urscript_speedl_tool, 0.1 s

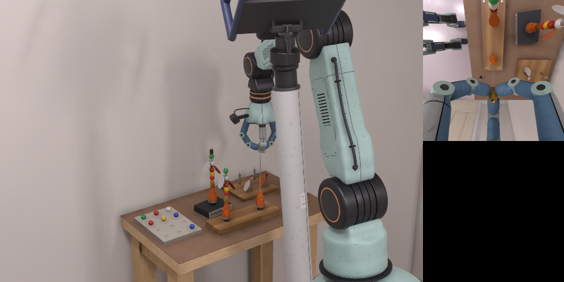R 121 731 1798, 0 100 0, -7 0 100, 9, tips 0 -13 132, 11 6 132, -11 6 132. Base. Camera 937, -1 36 93, 100 2 0

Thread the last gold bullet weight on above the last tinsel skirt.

speedl(in_tool([0.001, 0.004, 0.026, 0.04, -0.01, 0.00]), a=5)
rq_move(255)
set_thumb([0.000, 0.000, 0.000])
set_index([0.000, 0.000, 0.000])
set_middle([-0.003, -0.015, -0.004])
set_base([0.000, 0.000, 0.00])
